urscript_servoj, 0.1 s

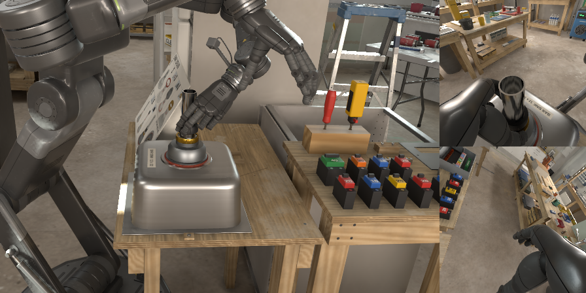R joints 85 48 -67 97 -118 84 -135, 554 -240 403, -1 0 -100, 100 0 -1, 96, tips 15 -12 123, 21 106 124, 4 106 125, -13 107 122, -28 104 102. L joints 84 22 -106 90 -46 56 143, 318 -29 218, -53 5 -85, 7 100 1, 58, tips 15 -10 125, 24 -83 125, 6 -83 125, -10 -40 63, -21 -39 57. Torso joints 374. Base. Camera 675 -995 623, -25 88 -41, 95 30 7
servoj([1.4770, 0.8397, -1.1673, 1.7013, -2.0614, 1.4596, -2.3527]) # right
rq_move(0) # right
set_thumb([0.015, -0.012, 0.123]) # right
set_index([0.021, 0.106, 0.124]) # right
set_middle([0.004, 0.106, 0.125]) # right
set_ring([-0.013, 0.107, 0.122]) # right
set_little([-0.028, 0.104, 0.102]) # right
servoj([1.4656, 0.3812, -1.8520, 1.5645, -0.8097, 0.9747, 2.4978]) # left
rq_move(101) # left
set_thumb([0.015, -0.010, 0.125]) # left
set_index([0.024, -0.083, 0.125]) # left
set_middle([0.006, -0.083, 0.125]) # left
set_ring([-0.010, -0.040, 0.063]) # left
set_little([-0.021, -0.039, 0.057]) # left
set_torso([0.374])
set_base([0.000, 0.000, 0.0000])

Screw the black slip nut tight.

servoj([1.4764, 0.8401, -1.1672, 1.6997, -2.0614, 1.4583, -2.3541]) # right
servoj([1.5601, 0.5223, -1.9927, 1.8206, -0.9312, 0.5472, 2.8830]) # left
set_thumb([0.015, -0.009, 0.125]) # left
set_middle([0.006, -0.084, 0.125]) # left
set_ring([-0.010, -0.040, 0.065]) # left
set_little([-0.021, -0.039, 0.059]) # left
set_base([0.000, 0.000, 0.0001])
